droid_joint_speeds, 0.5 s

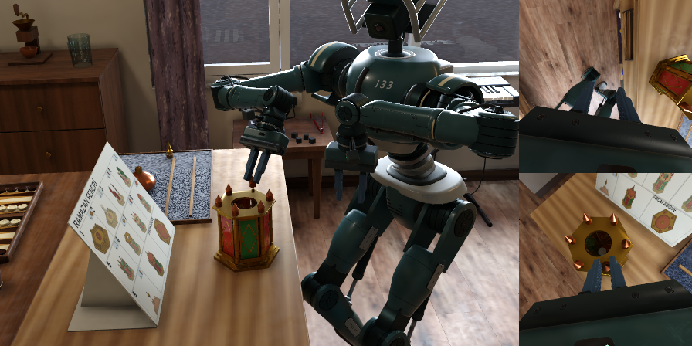R joints 77 35 -75 126 -129 85 -118, 453 -43 189, 58 26 -77, 42 -91 1, 16. L joints 112 55 -101 129 -75 88 -71, 338 192 197, 0 0 -100, 60 -80 0, 40. Torso joints 344. Base. Camera 1232 1194 880, -49 -76 -42, -83 56 -3

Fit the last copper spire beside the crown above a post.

[-0.03, 0.01, -0.02, 0.01, -0.04, -0.02, 0.01, 1.00, 0.00, 0.00, 0.00, 0.00, 0.00, 0.00, 0.00, 0.63, 0.000, 0.000, 0.000, 0.000]
